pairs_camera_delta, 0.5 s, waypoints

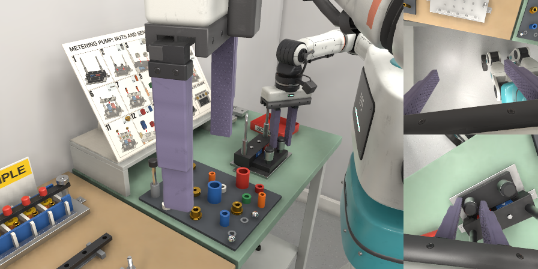R 227 21 1010, 0 88 47, -96 13 -25, 34. L 2 20 354, 0 88 47, 31 -45 84, 128. Base. Camera 549, 0 -88 -47

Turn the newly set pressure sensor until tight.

R: position x=+1 y=+0 z=+0 rotation rx=+0.2 ry=-54.4 rz=-29.0 | L: position x=+0 y=-1 z=+0 | base forward=+0 left=+0 turn_left=-0.1
